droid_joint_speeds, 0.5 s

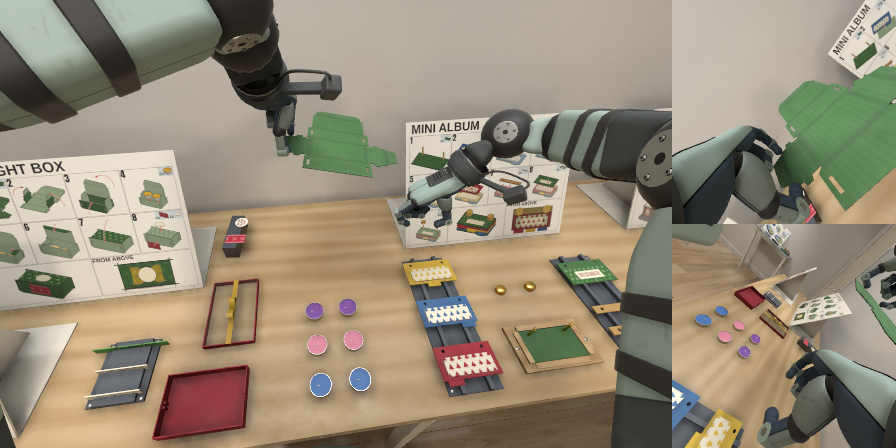R joints 138 8 -12 78 -68 -50 -43, 502 -159 178, -9 0 -100, 4 100 -1, 28, tips 13 11 91, 13 67 91, 5 36 63, -8 34 55. L joints 149 11 59 81 67 -26 -20, 542 75 327, 0 -1 -100, -100 0 0, 28, tips 12 -12 91, 13 -67 92, 5 -38 52, -9 -36 47. Torso joints 633. Base. Head 0 46. Camera 135 0 567, 69 0 -72, 0 -100 0

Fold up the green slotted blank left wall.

[0.00, 0.01, 0.01, -0.02, 0.00, -0.02, 0.02, 0.66, 0.000, 0.000, 0.000, 0.000, 0.000, 0.000, 0.000, 0.000, 0.000, 0.000, 0.000, 0.000, 0.00, -0.01, -0.01, -0.03, 0.00, -0.02, -0.02, 0.85, 0.000, 0.000, 0.000, 0.000, 0.000, 0.000, 0.000, 0.000, 0.000, 0.000, 0.000, 0.000, -0.028, 0.000, 0.001, 0.000, 0.00, 0.00]
